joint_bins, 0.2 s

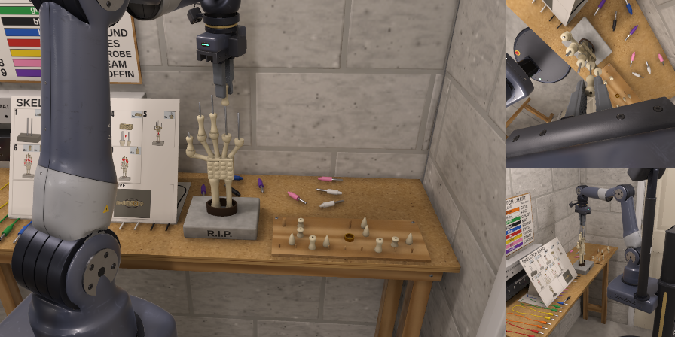R joints 8 23 66 0 90 -87, 508 -63 341, 1 0 -100, 98 -20 1, 15. Torso joints 508. Base. Camera -329 -404 674, 82 28 -50, 31 -95 -1

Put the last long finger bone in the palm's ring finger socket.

128 128 131 128 125 128 1 128 128 128 128
